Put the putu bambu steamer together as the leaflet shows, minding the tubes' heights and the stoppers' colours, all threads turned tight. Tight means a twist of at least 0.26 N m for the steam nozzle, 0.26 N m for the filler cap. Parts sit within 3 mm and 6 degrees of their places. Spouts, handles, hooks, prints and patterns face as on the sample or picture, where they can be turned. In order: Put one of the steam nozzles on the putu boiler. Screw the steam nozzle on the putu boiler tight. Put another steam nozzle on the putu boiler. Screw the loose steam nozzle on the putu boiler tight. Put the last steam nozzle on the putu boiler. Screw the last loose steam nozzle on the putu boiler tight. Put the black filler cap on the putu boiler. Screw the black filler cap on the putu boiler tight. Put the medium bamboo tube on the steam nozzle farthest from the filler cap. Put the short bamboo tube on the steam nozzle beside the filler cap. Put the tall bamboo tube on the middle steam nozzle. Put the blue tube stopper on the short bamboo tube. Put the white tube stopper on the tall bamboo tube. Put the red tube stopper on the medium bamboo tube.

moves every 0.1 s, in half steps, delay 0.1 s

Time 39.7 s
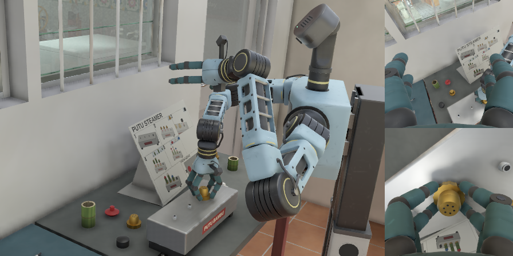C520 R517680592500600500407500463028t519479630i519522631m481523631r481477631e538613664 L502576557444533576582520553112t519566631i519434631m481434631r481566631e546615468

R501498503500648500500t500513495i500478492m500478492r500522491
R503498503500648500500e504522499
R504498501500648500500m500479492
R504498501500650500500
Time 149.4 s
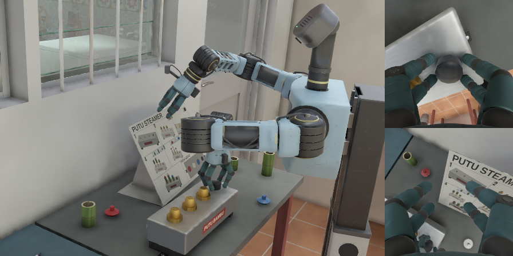C520 R481623633443582501502500600047t519469631i519531631m481531631r481469631e556595692 L527680610501600500580500560036t518526631i519474631m481474631r481526631e507610538

L503500499499356502500
L503500499500354500500
L503498499500354500500
L503498499500354500500
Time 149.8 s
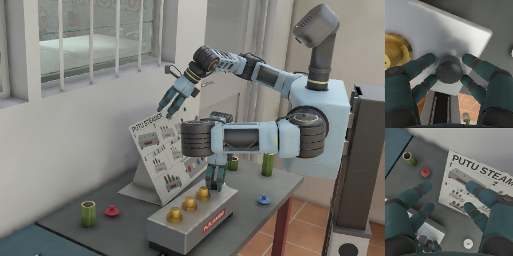C520 R481623633443582501502500600047t519469631i519531631m481531631r481469631e556595692 L527680610501600500512500599036t518526631i519474631m481474631r481526631e507612537

L503500499500354500500
L503500499499354502500
L503500499499354502500
L501500498499356502500
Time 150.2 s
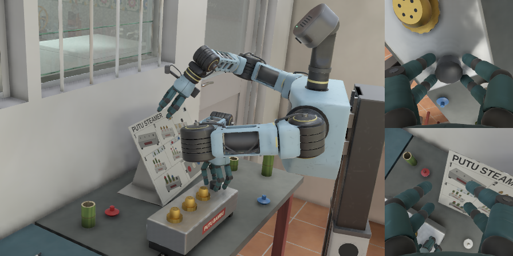C520 R481623633443582501502500600047t519469631i519531631m481531631r481469631e556595692 L527680610500600501428500570036t518526631i519474631m481474631r481526631e508615536

L501498498500356500500
L501498498500354500500
L503498499500354500500
L503500499500354500500
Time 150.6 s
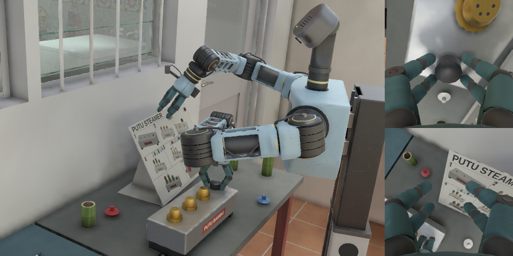C520 R481623633443582501502500600047t519469631i519531631m481531631r481469631e556595692 L527679610500600500400500496036t518526631i519474631m481474631r481526631e509619536

L503500499500354500500
L503500499500362500500e504516499
L501500498500400500500
L501500498500444500500
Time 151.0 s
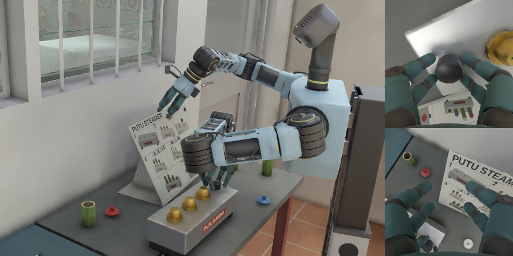C520 R481623633443582501502500600047t519469631i519531631m481531631r481469631e556595692 L527680610500600500430500429036t518526631i519474631m481474631r481526631e509622536

hold
hold
hold
L503498499
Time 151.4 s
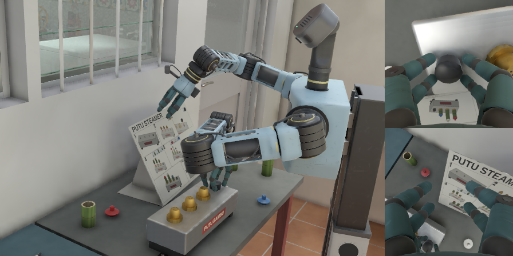C520 R481623633443582501502500600047t519469631i519531631m481531631r481469631e556595692 L527680610500600500437500423036t518526631i519474631m481474631r481526631e509622535

Lt500496500i500504500m500505500r500496500
hold
L503500499500502500500t500496500m500505500r500496500
L503500499500504500500t500496500i500504500m500505500r500496500
Lt500496500m500505500r500496500
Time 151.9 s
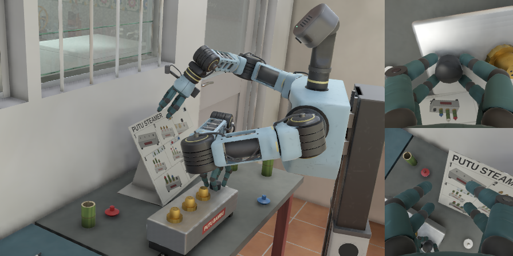C520 R481623633443582501502500600047t519469631i519531631m481531631r481469631e556595692 L527680610500600500436500423027t518521631i519478631m481479631r481522631e509622536

L501498498499504502500t500496500i500504500m500505500r500496500
L501498498499524502500t500501500i500504500m500501500r500496500
L501498498502560501500t500501500r500496500
L503500499500596500500t500499500i500501500m500503499r500499500
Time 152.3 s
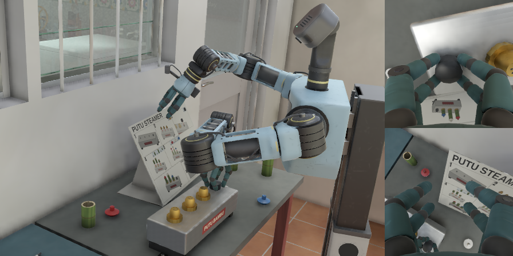C520 R481623633443582501502500600047t519469631i519531631m481531631r481469631e556595692 L527680610500600500427500431024t518520631i519480631m481481632r481519631e509621536

L501500498500622500500t500491497i500511496m500515495r500488496
L501500498500636500500t500483494i500522491m500525489r500477490
L501500498500642500500t500480491i500529485m500531484r500470484
L501498498500644500500t500482492i500528486r500472485
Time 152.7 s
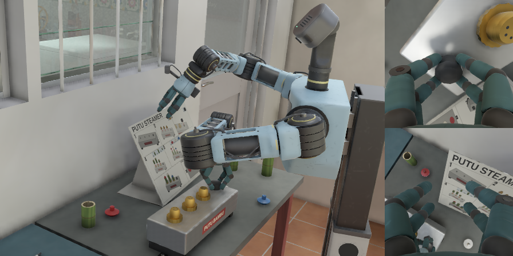C520 R481623633443582501502500600047t519469631i519531631m481531631r481469631e556595692 L527680610500600500401500485018t519517630i519483630m481484631r481516630e509619536

L501498498500646500500r500473486
L501496496500646500500
L501496496500646500500t499484493
L501496496500644500500
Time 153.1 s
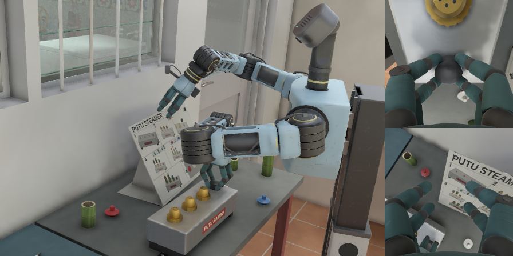C520 R481623633443582501502500600047t519469631i519531631m481531631r481469631e556595692 L528680610500600500427500569017t519516630i519483630m481484631r481516630e508615536

L501496498500644500500
L501496498500644500500
L501496498500646500500
L501496498500646500500
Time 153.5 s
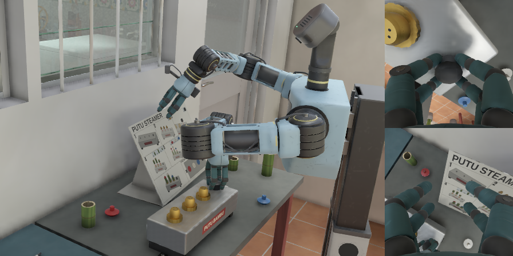C520 R481623633443582501502500600047t519469631i519531631m481531631r481469631e556595692 L528680610501600500499500600017t519516630i519483630m481484631r481516630e508613537

L501496498502646501500
L501496498502646501500
L501496498500644500500
L501496498500644500500
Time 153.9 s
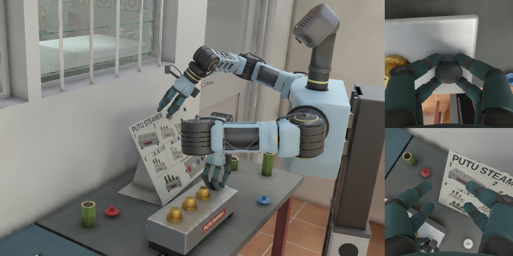C520 R481623633443582501502500600047t519469631i519531631m481531631r481469631e556595692 L528680610500600500572500569017t519516630i519483630m481484631r481516630e507611538

L501496498500644500500
L501496498501646498500
L501496498500646500500
L501496498500646500500
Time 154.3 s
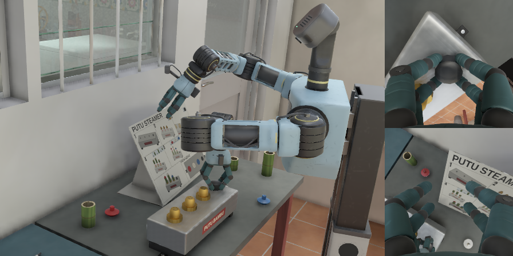C520 R481623633443582501502500600047t519469631i519531631m481531631r481469631e556595692 L528680610500600499600500506017t519516630i519483630m481484631r481516630e507609538

L501496498500646500500
L501496498500646500500
L501496498500646500500
L501496498500644500500
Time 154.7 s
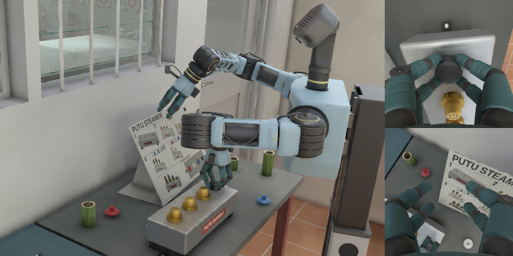C520 R481623633443582501502500600047t519469631i519531631m481531631r481469631e556595692 L527680610500600500573500432017t519516630i519483630m481484631r481516630e507607539

L501496498500644500500
L501496498500620500500
L501496498500578500500
L501496498500538500500
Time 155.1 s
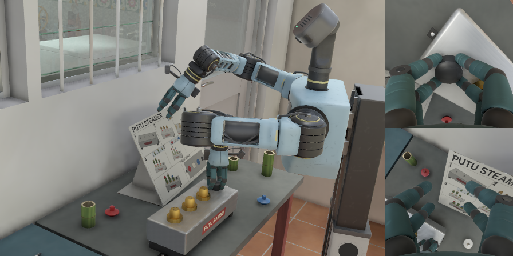C520 R481623633443582501502500600047t519469631i519531631m481531631r481469631e556595692 L527680610499600500503500400017t519516630i519483630m481484631r481516630e507606539

hold
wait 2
Lt499488495i501521490m501522489r501480490
L503496499500498500500t500496498i500508497m500508497r500493497
Lt500501500i500499500m500499500r500501500
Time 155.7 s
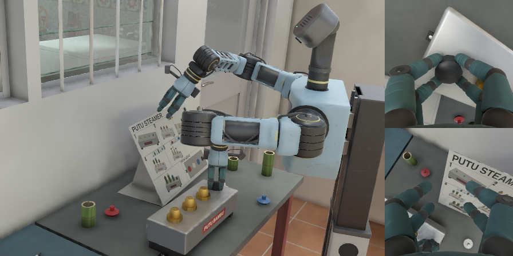C520 R481623633443582501502500600047t519469631i519531631m481531631r481469631e556595692 L527680610499600500498500400018t519517630i519483630m481484631r481516630e507606539

L501496498500496500500t500503500i500497500m500497500r500503500
Lt500504500i500495500m500495500r500504500
L501496498500490500500t500507500i500492500m500491499r500508500
L503496499500460500500t499508501i500491501m500491500r500509501
